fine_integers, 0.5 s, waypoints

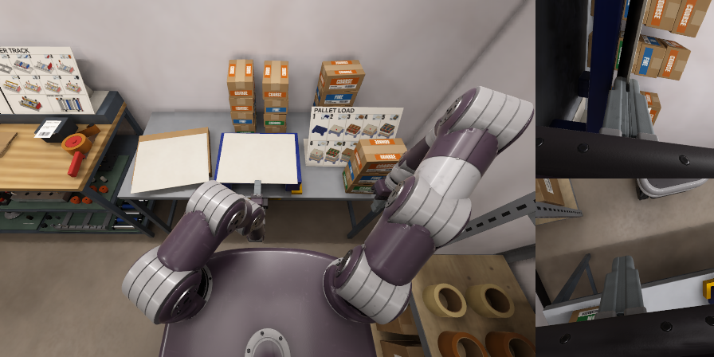R 332 -384 231, -16 12 -98, 3 99 12, 0. L 498 42 115, 100 -1 0, 0 0 100, 2. Base. Head 0 58. Camera 11 -2 942, 53 0 -85, 0 -100 0
33199,-38424,23089,-256,-29701,-1755,0,49808,4183,11507,12171,12000,12011,179,0,0,0,-7,10134

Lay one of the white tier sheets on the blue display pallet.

33205,-38436,23080,-257,-29701,-1740,0,49517,3967,10420,12106,12115,12144,2079,-7,13,-4,-30,10126
